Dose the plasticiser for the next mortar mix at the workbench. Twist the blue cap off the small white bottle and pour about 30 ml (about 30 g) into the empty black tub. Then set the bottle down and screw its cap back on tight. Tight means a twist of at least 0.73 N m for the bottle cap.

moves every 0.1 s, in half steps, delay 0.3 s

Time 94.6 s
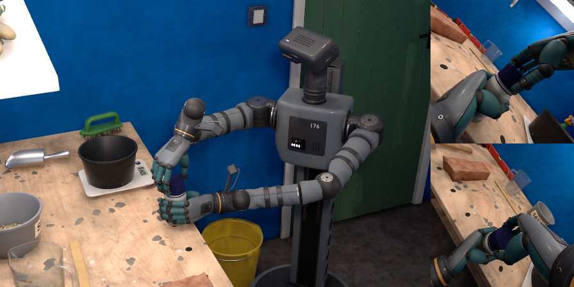C527 R472716603500600499428500430047t513517624i520579625m504578625r488570621l473572609e479709673 L464728606405499531530513594025t517469621i521427623m504431622r488422622l473420609e582726619

R500506500501574498500e529418481 L504500498499484502500
R499504502501572498500t509549480i499469492e539426477 L504500498499484502500
R498504503500548500500
hold
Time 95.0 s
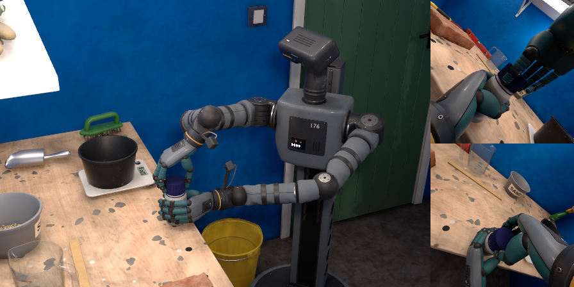C527 R472716602500600499401500483047t512516624i520579625m504577625r488570621l473572609e483697668 L464728605402499519518513597025t517469621i521427623m504431622r488422622l473420609e581727621

hold
R499504502
Rt505541486i500475494m501484495e503492500 L506500499499498502500
Rt502517498i500490499m501494499
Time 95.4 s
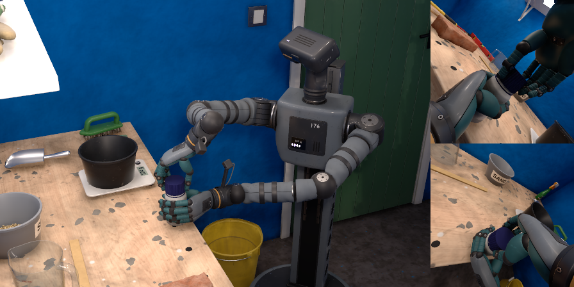C527 R472716603500600499401500510047t514516624i519579625m504577625r488570621l473572609e488688664 L464728604401499514514513598025t517469621i521427623m504431622r488422622l474420609e579728622

Rt500499500i500501500m500501500
Rr500502500l500502500 Lt499474490i500516498l501500500
Rt500500499i500503500m500503500r500503500l500503500
Rt501500500i500503500m500503500r500504500l500504500
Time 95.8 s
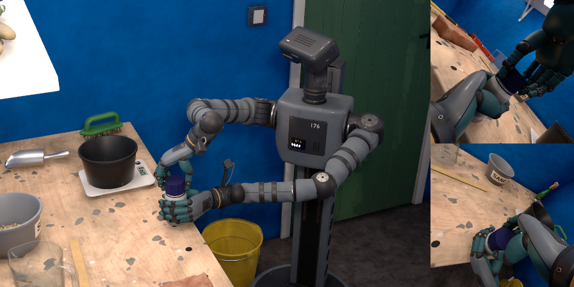C527 R472716603500600499401500511048t514514624i519578625m504577625r488570621l473572609e488686665 L464728604401499513513512598025t517469621i521427623m504431622r488422622l474420609e579728622

Rt501497500i500505500m500505500r500506500l500506500
R502498501t502491500i501510500m500510500r500513500l500514500
Rt502488500i501512500m500511500r500515500l500515500 L504500498
Rt501493500i501507500m500507500r500512500
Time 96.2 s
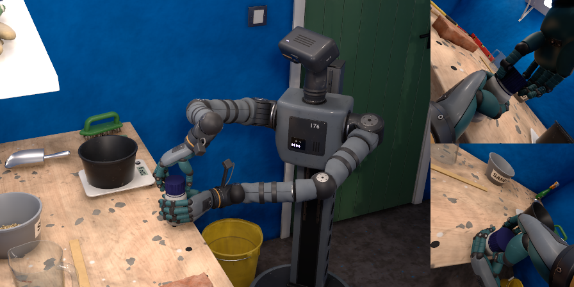C527 R471717602500600499401501511053t513512624i519581625m504579625r488573621l473575609e488687665 L464728605401499513513512598025t517469621i521426624m504431622r488422622l474419609e580728622

Rt500499500i501501500m501501500
Ri501497500
Rt500502500
Ri500498500 L504500501
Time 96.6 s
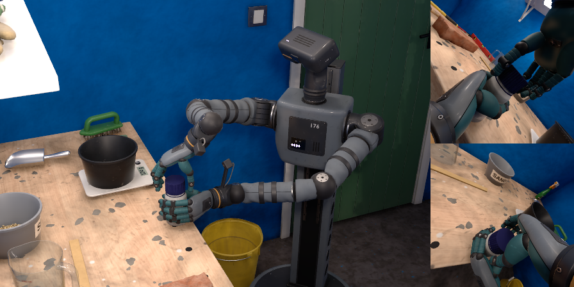C527 R471717602500600499401500511075t515501624i520593625m503590625r488589622l473590609e488687665 L464728604401499513513513598025t516469621i521427624m504431622r488422622l474419609e580728622

R504498501t500501500e505490496
Re506488499 L504500501502500501500
R504496501500498500500 L506500502
R504496501500476500500e491484523 L505500504502506501500
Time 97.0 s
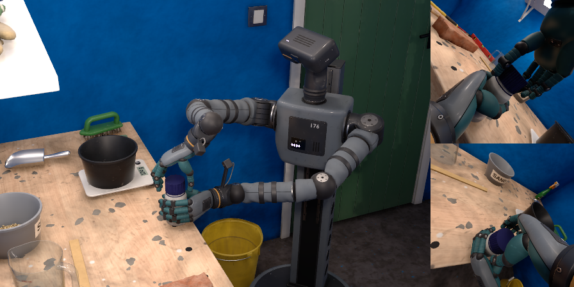C527 R471717602500600499401500511071t515503624i521590625m504589625r488590622l473590609e488687665 L464728604401499513513513598025t516469621i521427624m504431622r488422622l474419609e580728622

R504498501500448500500e474480545 L505500504500512500500
R504500505500426500500 L506500505500516500500t501474491i499516498l501501500
R504500505500414500500 L506500505500518500500
R503500502500408500500 L505500504499520502500
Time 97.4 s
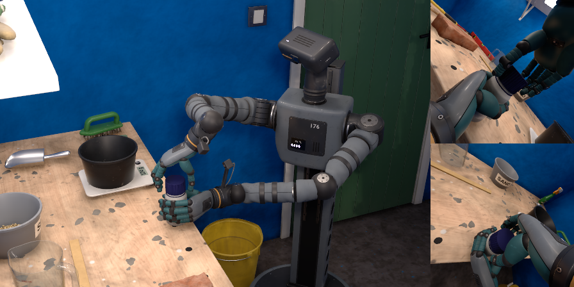C527 R472716602500600500400500498070t515504624i521589625m504589625r488590622l473590609e488683667 L464728605401499516515511598025t516469621i522427624m504431622r488422622l474418609e580728622

R504500501500408500500 L506500502500520503500
R503498502500408500500 L506500502502520501500
R502498504500408500500 L508500503500520500500e503512502
R502498504499422502500 L508498503499516502500e504514505
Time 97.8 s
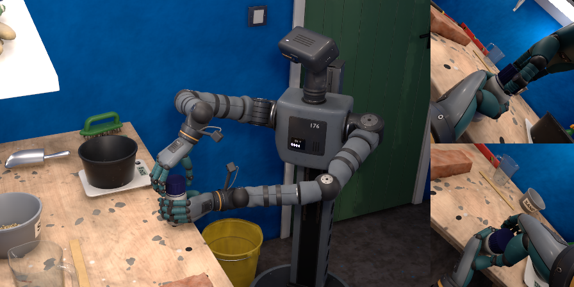C527 R472716602500600500423500436070t515504624i521589625m504589625r488590622l473590609e478685681 L464728606404499529529512595026t516469621i522426624m504431622r488422622l475418609e582728620

R503498502499436502500 L508500503500512500500e498508503
R502498501500442500500 L508502503501512498500t503474491l500501500e498482493
R502500501500438500500 L508500503500512500500e494462488
R503500502500428500500 L508500503500514500500e490456490
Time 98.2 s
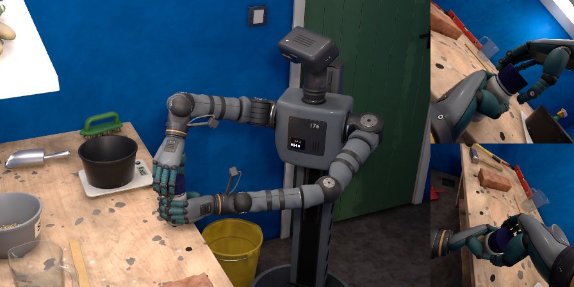C527 R472716603500600500476500403070t515504624i521589625m504589625r488590622l473590609e474691689 L465728607409499541541512591025t516469621i522426624m504431622r488422622l475418609e583730620

R502500504499424502500t500505500i500495500m500496500r500496500l500497500 L508500503500516500500e488456496
R503500502499428502500t500511500m500497499r500495500 L508500503500516500500e483464503
R503500502499442502500t500502500i500499500m500499500r500499500l499500500 L509500504500514500500
R503500502500470500500t500506500i500497500m500498500r500498500l499502499
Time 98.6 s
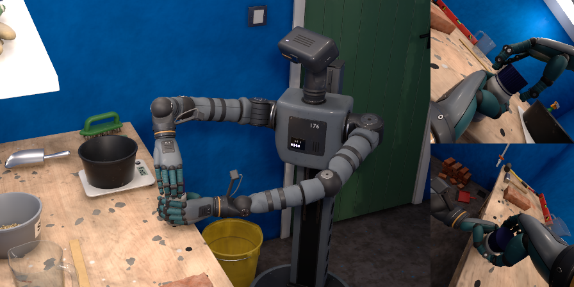C527 R472716603500600500519500402070t515504624i521589625m504589625r488590622l473590609e475693686 L465728607413499549548512587026t516469621i522426624m504431622r488422622l475418609e582724618

Rt500498500i500499500l499502499
R505498504l499503499
Rt500503500i500497500m500496500r500496500l499502499
Rt500505500i500495500m500495500r500495500l499503498
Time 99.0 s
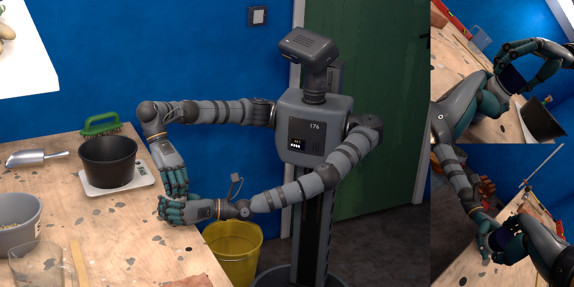C527 R472716603501600500557499418059t515511624i521585625m504586625r488586622l473585610e478693677 L466728607417499556556511582026t516469621i522426624m504431622r488422622l475418609e581718618

Ri500495500m500495500r500495500l499502498
Rt500504500i500501500m500495500r500495500
Rt500504500i500498500m500499500r500495500l499500498
Rt501524496i500487499m500494499l500494499
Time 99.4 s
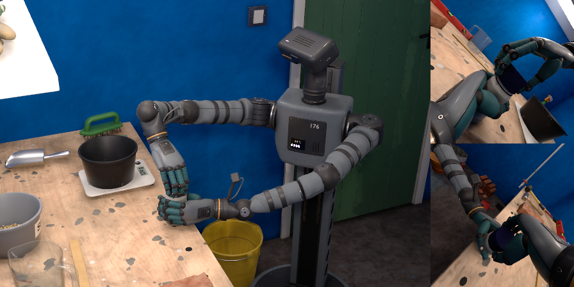C527 R472716603501600500557499418053t515514624i521582625m504581625r488581622l473583611e478692677 L466728608418499557556512582026t516469621i522426624m504431622r488422622l475418609e581718618

Rt503542487i499476496m500489497
Rt505549480i499472493m500485496
Rt505547481
Rt505548479i499469492m501482495r500497500l500497500
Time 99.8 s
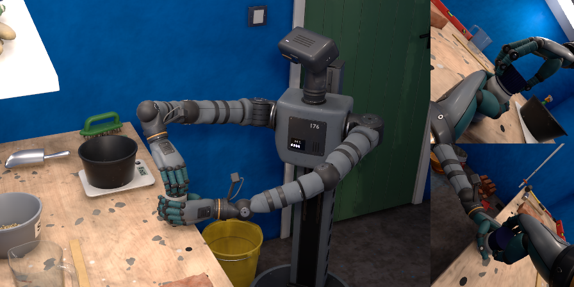C527 R472716603501600500557500418050t515516624i521581626m504581626r488577622l472583609e478692677 L466728608418499557556512582026t516469621i522426624m504431622r488422622l475418609e581718618

Rt505547480i499468492m501481495
hold
hold
hold
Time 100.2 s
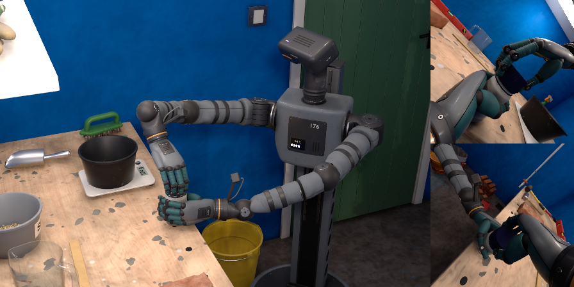C527 R472716603501600500557500418047t515519624i522581625m504581625r488575622l473577609e478692677 L466728607418499557556511582026t516469621i522426624m504431622r488422622l475418609e581718618

Lt503474491i499516498l499501500
Le491490506
R504498501499504502500
R503500502499520502500 L505500504500496500500
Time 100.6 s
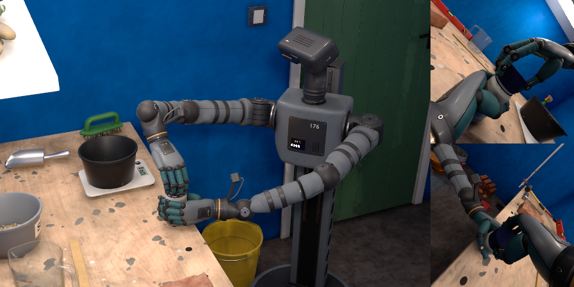C527 R472716603500600500557500418047t515519624i522581625m504581625r488573622l473576609e478692677 L466728607417499556556511582026t516469621i522426624m504431622r488422622l474418609e581718618

R503500502500538500500 L502500504500492500500
R503498502500560500500 L502500504500486500500
R504500501500578500500 L503500502500482500500
R506500502500586500500e491488536 L503500502499482502500e507540508
